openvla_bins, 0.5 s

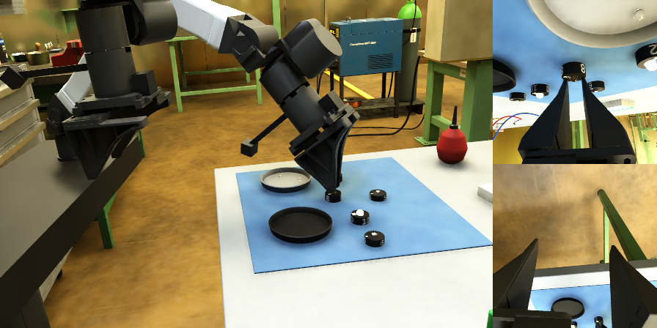R -197 -5 605, 13 93 35, 13 -37 92, 75. L 131 31 684, 61 79 -3, 49 -34 80, 14. Camera 312, -7 -93 -36

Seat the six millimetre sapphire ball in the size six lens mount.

108 135 110 127 128 129 255 107 103 147 140 112 149 49
